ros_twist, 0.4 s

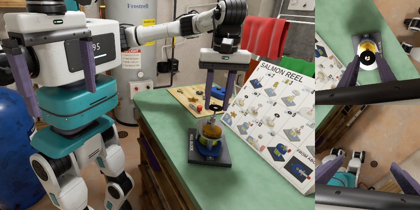R 297 -226 290, 0 0 -100, 0 -100 0, 128. L 535 107 195, 0 0 -100, -92 -40 0, 42. Base. Camera 670 -462 476, -46 76 -45, 85 52 1

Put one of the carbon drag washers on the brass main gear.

right_twist: {linear: {x: 0.000, y: 0.000, z: 0.000}, angular: {x: 0.00, y: 0.00, z: 0.00}}
right_gripper: {position: 0.128}
left_twist: {linear: {x: -0.002, y: 0.000, z: -0.064}, angular: {x: 0.00, y: 0.00, z: 0.00}}
left_gripper: {position: 0.029}
cmd_vel: {linear: {x: 0.000, y: 0.000}, angular: {z: 0.000}}
